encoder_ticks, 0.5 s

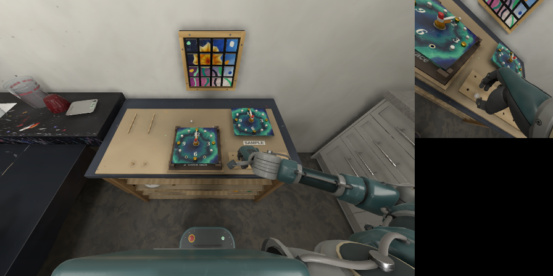R joints 39 65 -73 132 18 -68 74, 412 -164 868, 0 0 -100, 100 4 0, 27, tips 15 26 124, 24 68 125, 6 68 125, -10 40 66, -21 39 59. Torso joints 744. Base. Head 0 54. Camera 125 -5 1456, 59 0 -81, 0 -100 0
2489,2785,1216,3550,2255,1275,2891,27,15,26,124,24,68,125,6,68,125,-10,40,66,-21,39,59,744,0,0,2048,2047,2661

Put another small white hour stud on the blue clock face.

2479,2772,1217,3542,2241,1259,2912,28,15,25,124,24,69,125,6,68,126,-10,40,66,-21,39,60,744,0,0,2048,2048,2662
